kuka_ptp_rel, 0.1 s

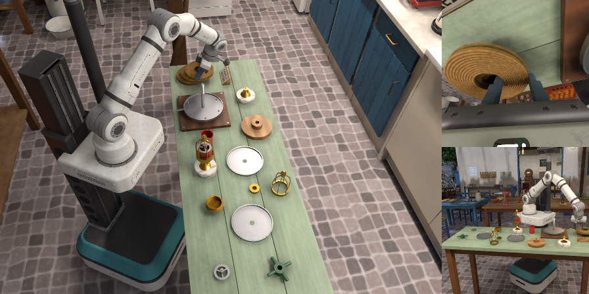R joints -74 49 83 24 63 45, 146 579 57, -41 -10 -91, 25 -97 -1, 46. Torso joints 499. Base. Camera 786 -715 1239, -24 59 -77, 92 38 1

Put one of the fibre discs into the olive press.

PTP_REL {A1 -0.02, A2 0.13, A3 -0.10, A4 -0.03, A5 -0.02, A6 0.04}
GRIP(35.3)
